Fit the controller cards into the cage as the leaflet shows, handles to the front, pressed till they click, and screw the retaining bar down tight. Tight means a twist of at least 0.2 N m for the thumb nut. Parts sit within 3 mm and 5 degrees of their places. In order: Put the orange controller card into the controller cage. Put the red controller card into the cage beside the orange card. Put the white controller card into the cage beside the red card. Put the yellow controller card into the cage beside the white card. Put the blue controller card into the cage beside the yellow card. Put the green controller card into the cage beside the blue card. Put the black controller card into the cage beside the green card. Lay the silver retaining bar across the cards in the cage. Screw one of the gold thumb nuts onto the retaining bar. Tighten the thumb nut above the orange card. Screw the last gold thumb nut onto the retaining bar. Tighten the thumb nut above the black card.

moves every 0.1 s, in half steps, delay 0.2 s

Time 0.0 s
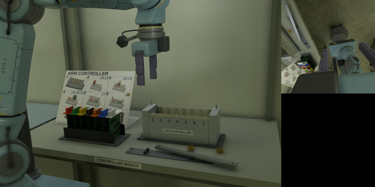C513 R510533432500600500462500408072e428482438

hold
B500500503
B500500511
B500500523
B500500535
B500500545
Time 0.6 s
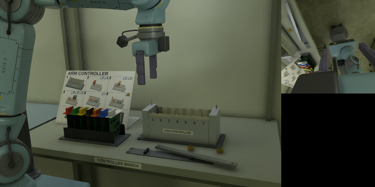C513 R510533436500600500465500406072e428482439

B500500553
B500500561
B500500568
B500500573
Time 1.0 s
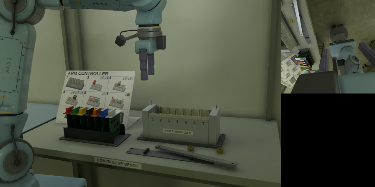C513 R508533455500600500480500402072e426482445

B500500576
B500500578
B500500578
B500500576
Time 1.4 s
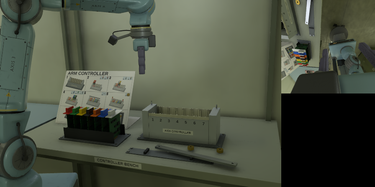C513 R500533480500600500503500400072e423482452

B500500571
B500500565
B500500559
B500500551
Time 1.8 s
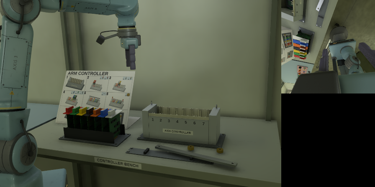C513 R488533503500600499525500403072e419482459

B500500541
B500500531
B500500519
B500500508
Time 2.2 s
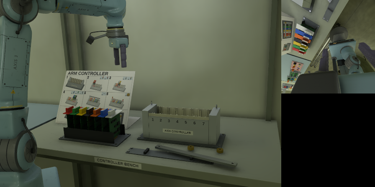C513 R478533515500600499537500407072e415482462

hold
hold
hold
hold
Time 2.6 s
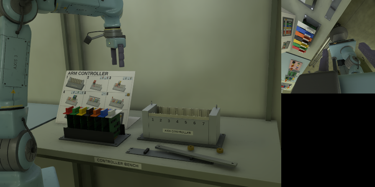C513 R477533516500600500539500408072e415482462

R495508507500496500460
R488518514500492500460
R478534528500484500460
R472548541500476500460
R464560551500470500468
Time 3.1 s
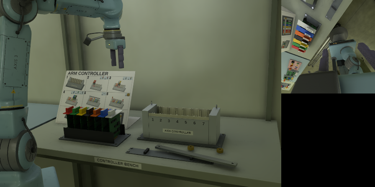C513 R475536518500600500543500410060e414482463

R459566556502466500500
R457568558502466500500
R457568560500466500500
R457570560500466500500
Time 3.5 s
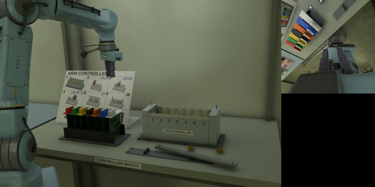C513 R467550529500600500563500422021e413484470

R457568558502466500500
R457568556502466500500
R459568556502466500500
R462562551500470500500e488522551
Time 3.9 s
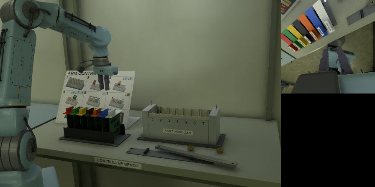C513 R458565542499600500581501441021e412488480

R467554544500474500500
R477538530502482500500
R490524516502492500500
R497510507
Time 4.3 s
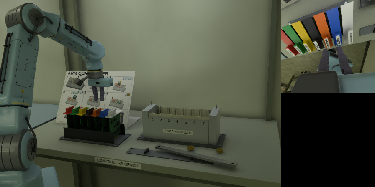C513 R449578553499600500592501460021e411492490

R498504502500498500500
hold
hold
R500510500
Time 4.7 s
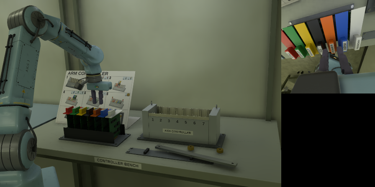C513 R449580554499600501593501463021e411493491

R500522498
R500534498
R502538500
R504534499
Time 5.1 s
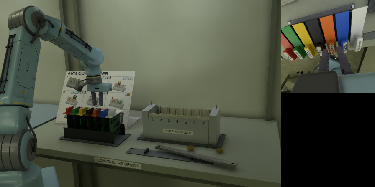C513 R449584554499600501593501462021e411494492

R504524497
R502512498
hold
hold
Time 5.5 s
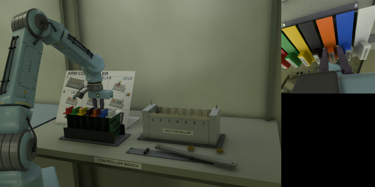C513 R449590553499600501593501462021e412495495

R500500500500500500479
hold
hold
hold
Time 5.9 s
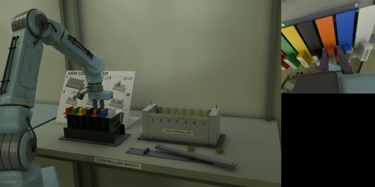C513 R449590553499600501593501462015e412495495

hold
hold
R500498500
R500488500
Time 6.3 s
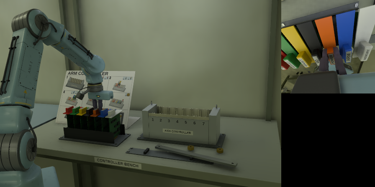C513 R449590553499600501593501462013e412495495

R500472500
R500452500
R498434500500500498500
R498416500
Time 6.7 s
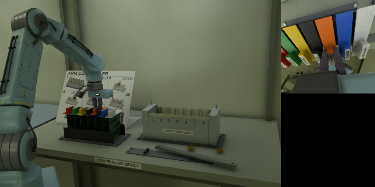C513 R449586553499600501593501462013e412493492

R500402500
R502394500e493484469
R506398499
R533416501
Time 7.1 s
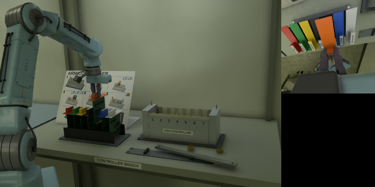C513 R449567553500600501593500462013e410489484

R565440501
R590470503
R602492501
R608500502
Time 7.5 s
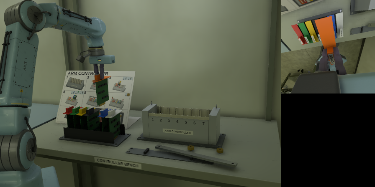C513 R459550554500600501593500463013e415490486

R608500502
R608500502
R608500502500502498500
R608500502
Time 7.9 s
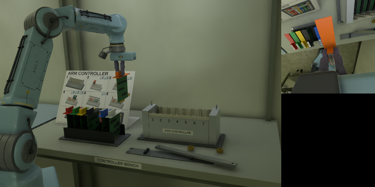C513 R482550554500600500593500463013e429498494

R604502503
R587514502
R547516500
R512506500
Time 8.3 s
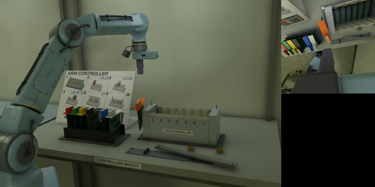C513 R505550555500600500593500462000e446509501

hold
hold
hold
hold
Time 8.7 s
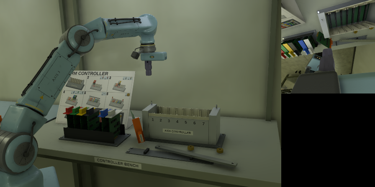C513 R509552555500600500593500462000e447510501

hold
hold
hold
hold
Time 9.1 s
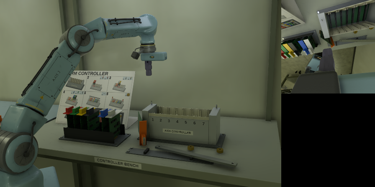C513 R509552555500600500593500462000e447510501

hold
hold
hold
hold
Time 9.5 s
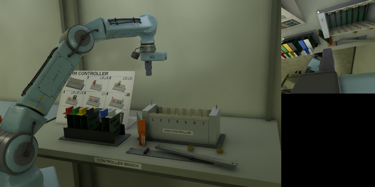C513 R509552555500600500593500462000e447510501

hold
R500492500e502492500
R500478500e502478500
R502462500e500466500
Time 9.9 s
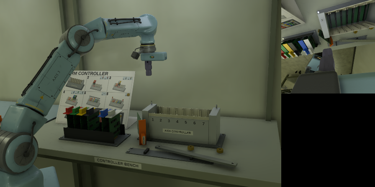C513 R509552555500600500593500462000e447509501

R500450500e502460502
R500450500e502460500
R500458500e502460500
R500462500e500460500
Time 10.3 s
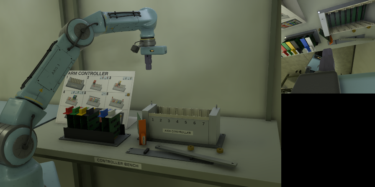C513 R509543555500600500593500462000e447501501

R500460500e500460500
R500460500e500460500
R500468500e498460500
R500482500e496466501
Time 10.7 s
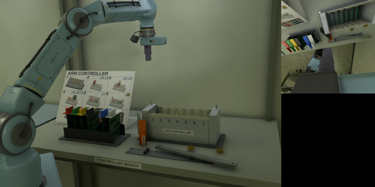C513 R509533554500600500593500462000e447492501

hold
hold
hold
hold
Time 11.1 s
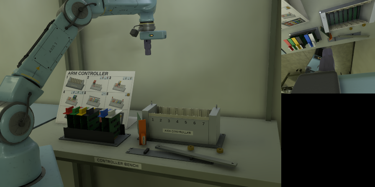C513 R509530554500600500593500462000e447488501

hold
R499510496505510503526
R496522490511524506500
R497536482518538511500
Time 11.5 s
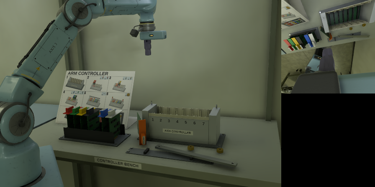C513 R509531554499600502591501459000e447487500

R495544481523548514500
R496548478525552514500
R496548478527552514500
R496548478525552516500
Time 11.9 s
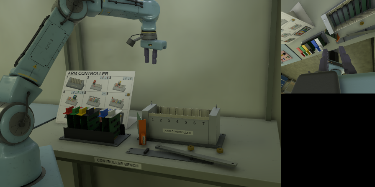C513 R508540550493598519572518433026e443481495

R496548476524552520500
R496548476522548525500e500492486
R496546478521546529500
R497546480521546531500
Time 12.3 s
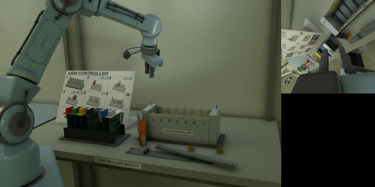C513 R507551545490591539538540416026e442478490

R496546478521546531500
R496546476522546533500
R496546476520544535500
R496546476519540539500
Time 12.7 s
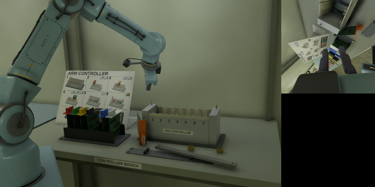C513 R506561540487581558495558418026e446478487

R496546476519536541500
R496548476519534543500
R496546478519534543500
R496546476520534545500
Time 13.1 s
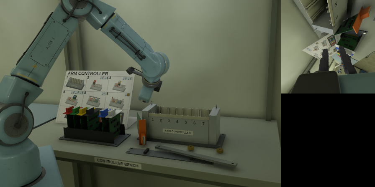C513 R505572535483566573455560434026e454482486

R498544476518532548500e551536500
R498544476518526550500
R496546476517522552500
R496546474517520554500
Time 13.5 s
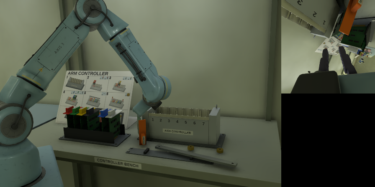C513 R505582530482549585422545457026e466490485

R498546474517520554500
R498554476516518550500
R498564478515516544500
R500568486509510531500
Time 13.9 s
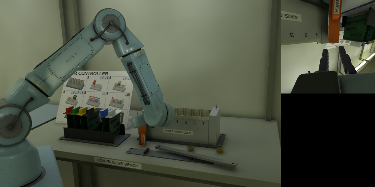C513 R504593524480529594404514475026e480503481

R501566492505504515500
R500552498
R500534500
R498516500
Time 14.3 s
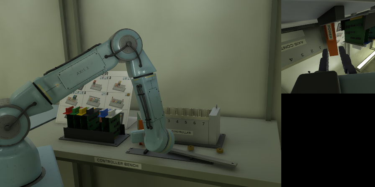C513 R504606522481521596402500480026e490516479

hold
hold
hold
R500504510
R496508523498502502500
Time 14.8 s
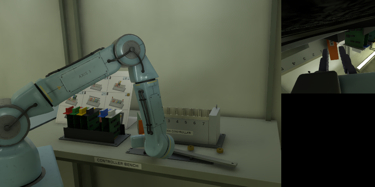C513 R504608522481522596402501480026e491518480

R493510530e489510530
R491508530500500502500
R490506524
R491504518500500500474
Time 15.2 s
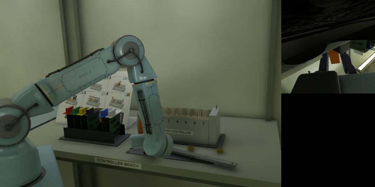C513 R502610527481522596402499481026e489520485

R493502509
R497502505
hold
hold
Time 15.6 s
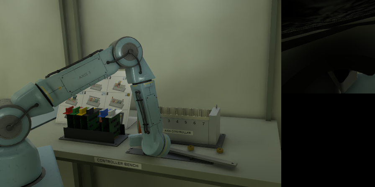C513 R501611530481522596402499481013e488520487

hold
R500498500
R500488500
R500472500
